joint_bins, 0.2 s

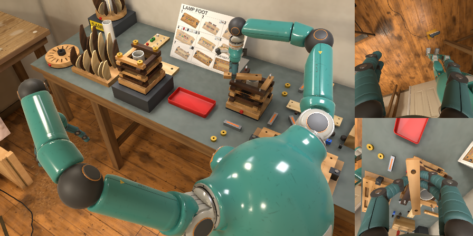R joints 117 74 -99 89 112 -86 74, 505 -309 219, 0 -1 -100, 77 -64 0, 18, tips 0 -18 145, 12 18 146, -12 18 146. L joints -6 137 19 77 135 -95 93, 401 457 358, 0 -1 -100, 0 -100 1, 126, tips 0 75 145, 12 -74 147, -12 -74 147. Torso joints 472. Base. Camera -316 449 1112, 60 -34 -73, -53 -84 -5

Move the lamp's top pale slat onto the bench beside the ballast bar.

133 118 132 143 130 130 119 7 128 128 128 128 128 128 128 128 128 131 128 128 128 128 127 128 255 128 128 128 128 128 128 128 128 128 127 128 128 128
